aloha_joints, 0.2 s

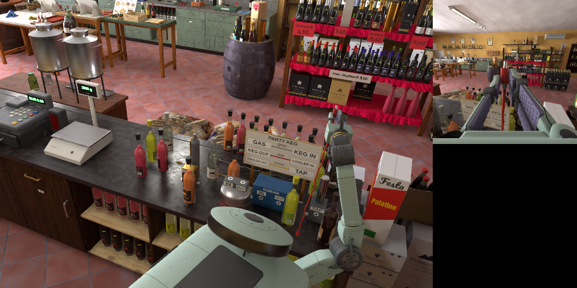R joints 44 113 -20 80 -104 71 17, 726 25 706, 86 50 7, 50 -87 1, 16. Torso joints 618. Base. Camera -466 -354 1306, 66 53 -54, 64 -77 3
[0.760, 1.979, -0.341, 1.396, -1.821, 1.247, 0.300, 0.14, 0.618, 0.000, 0.000, 0.000]

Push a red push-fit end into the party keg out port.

[0.760, 1.980, -0.340, 1.396, -1.820, 1.247, 0.300, 0.00, 0.618, 0.000, 0.000, 0.000]
